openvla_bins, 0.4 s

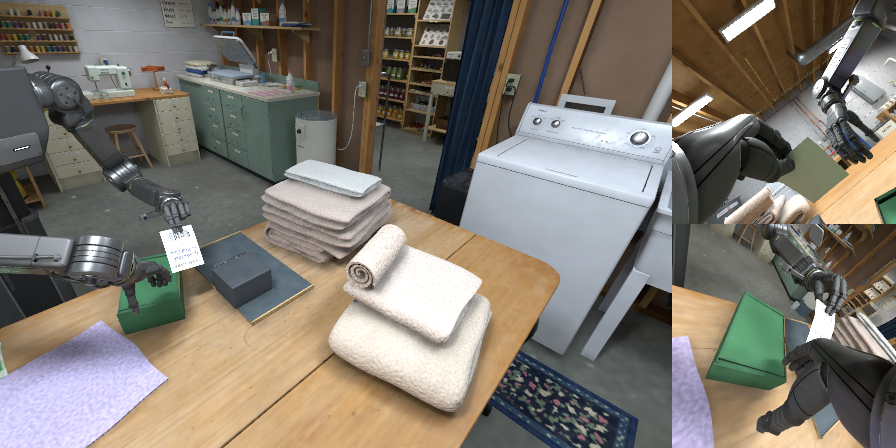R -423 159 731, -3 86 51, 2 -51 86, 71, tips 13 -2 104, 18 81 105, 3 81 105, -10 82 102, -23 81 89. L -411 17 851, 48 78 -39, -28 56 78, 0, tips 13 -36 103, 19 -45 104, 6 -44 105, -9 -36 47, -18 -35 43. Base. Camera 654, 3 -86 -51

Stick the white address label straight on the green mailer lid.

128 128 128 128 128 128 224 128 128 128 128 128 128 128 128 128 128 128 128 128 128 128 82 141 113 132 147 143 0 128 128 128 128 128 128 128 128 128 128 128 128 128 128 128 128 128 128
